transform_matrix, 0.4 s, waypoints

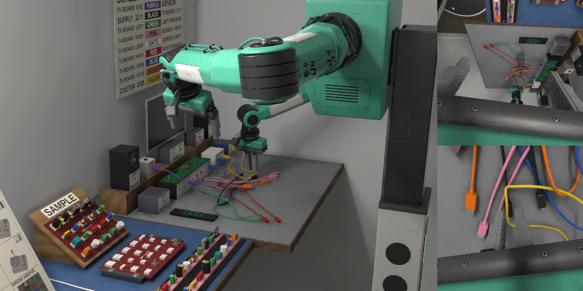R 457 -422 50, -3 -18 -98, 99 -14 0, 14. L 376 305 390, 4 -51 -86, 99 -10 10, 110. Base. Camera -226 1705 803, 34 -89 -29, -93 -36 1
right matrix: 0.137 0.990 -0.030 0.457 0.973 -0.140 -0.182 -0.422 -0.185 -0.004 -0.983 0.050; gripper: 0.014
left matrix: 0.136 0.990 0.035 0.376 0.856 -0.099 -0.507 0.305 -0.499 0.099 -0.861 0.390; gripper: 0.110
base: 0.000 0.000 0.000

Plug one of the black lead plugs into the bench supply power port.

right matrix: 0.176 0.984 -0.031 0.452 0.974 -0.179 -0.139 -0.426 -0.142 -0.005 -0.990 0.031
left matrix: 0.135 0.990 0.035 0.377 0.856 -0.099 -0.508 0.306 -0.499 0.099 -0.861 0.389
